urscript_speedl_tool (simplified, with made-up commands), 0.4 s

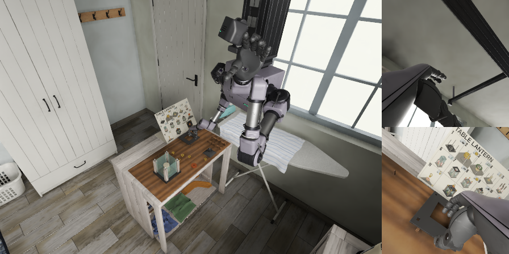R 23 1243 1484, -1 100 1, -73 -1 68, 54, tips 15 12 124, 24 81 125, 5 81 125, -11 40 66, -27 38 59. L 128 196 563, -45 -25 -86, -40 92 -6, 96, tips 15 12 123, 26 -105 124, 5 -106 125, -16 -106 122, -40 -102 103. Base. Camera 1322, 0 61 79, 100 0 0

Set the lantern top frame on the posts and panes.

right: speedl(in_tool([-0.013, 0.002, 0.037, 0.00, 0.00, 0.00]), a=5)
right: rq_move(113)
right: set_thumb([0.000, 0.000, 0.000])
right: set_index([0.000, 0.000, 0.000])
right: set_middle([0.000, 0.000, 0.000])
right: set_ring([0.000, 0.000, 0.000])
right: set_little([0.000, 0.000, 0.000])
left: speedl(in_tool([0.000, 0.000, 0.000, 0.00, 0.00, 0.00]), a=5)
left: rq_move(0)
left: set_thumb([0.000, 0.000, 0.000])
left: set_index([0.000, 0.000, 0.000])
left: set_middle([0.000, 0.000, 0.000])
left: set_ring([0.000, 0.000, 0.000])
left: set_little([0.000, 0.000, 0.000])
set_base([0.000, 0.000, 0.000])
